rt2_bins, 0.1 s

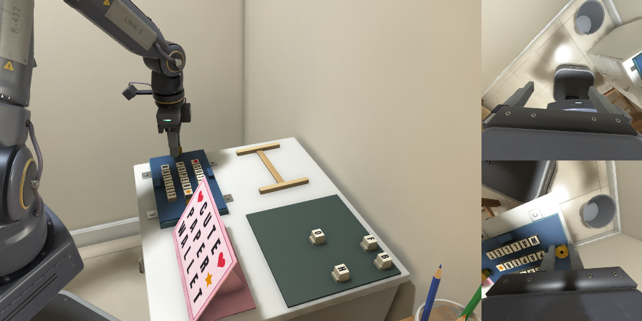R 459 -201 765, -1 1 -100, 87 50 -1, 25. L 368 168 958, 0 0 -100, 0 -100 0, 110. Base. Camera -94 -667 1226, 72 37 -58, 46 -89 -1

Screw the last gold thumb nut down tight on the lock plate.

0 128 128 128 128 128 83 208 128 128 128 128 128 128 0 128 128 128
